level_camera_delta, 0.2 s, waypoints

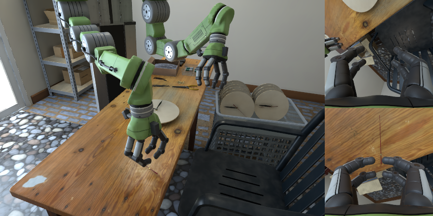R -32 437 448, 10 99 -9, 69 0 72, 13, tips 19 -15 131, 18 14 131, -18 15 131, -18 -14 131. L 190 318 724, -12 89 -45, 78 36 51, 66, tips 18 41 147, 18 -41 147, -18 -40 147, -18 41 147. Camera 489, 1 51 86, 100 -2 0

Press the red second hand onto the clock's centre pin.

R500506502501500500501t500500500i500500501m500500500r500500500 L500500500500500500501t500500500i500500500m500500500r500500500
